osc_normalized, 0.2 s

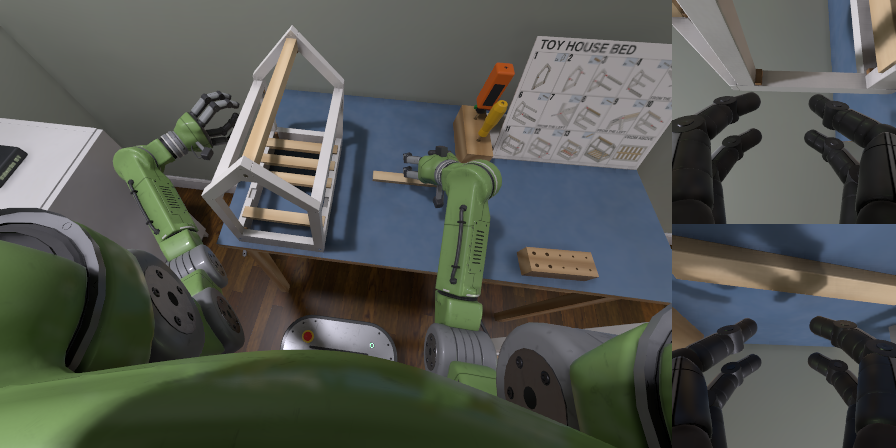R 593 -159 61, 73 19 -66, -26 97 -1, 44, tips 18 -30 147, 18 30 146, -18 30 147, -18 -30 146. L 615 340 151, 76 -65 0, 0 0 -100, 40, tips 18 28 146, 18 -28 146, -18 -28 147, -18 28 147. Base. Camera 94 9 642, 43 6 -90, 13 -99 0

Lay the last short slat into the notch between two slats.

[-0.050, -0.065, 0.036, -0.016, 0.018, 0.377, 0.31, 0.000, 0.000, 0.000, 0.000, 0.000, 0.000, 0.000, 0.000, 0.000, 0.000, 0.000, 0.000, -0.001, -0.002, 0.001, 0.000, 0.000, 0.000, 0.36, 0.000, 0.000, 0.000, 0.000, 0.000, 0.000, 0.000, 0.000, 0.000, 0.000, 0.000, 0.000, 0.000, 0.000, 0.000]
